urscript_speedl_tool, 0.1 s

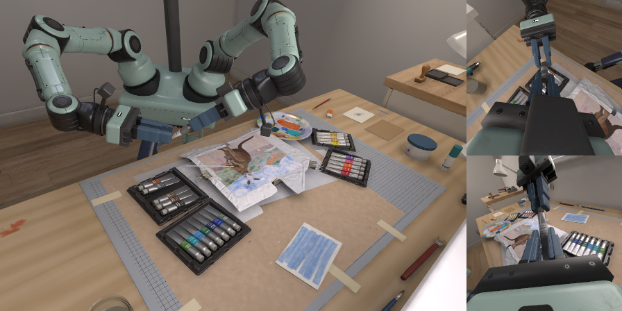R -119 384 593, 99 16 1, 1 0 -100, 18. L -48 350 594, -81 58 -1, 21 31 93, 12. Camera 561, 6 59 81, 100 -10 0

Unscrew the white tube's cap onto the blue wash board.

speedl(in_tool([0.000, 0.000, 0.000, 0.00, 0.00, 0.00]), a=5) # right
rq_move(215) # right
speedl(in_tool([0.000, 0.000, 0.000, -0.03, 0.03, -0.35]), a=5) # left
rq_move(255) # left
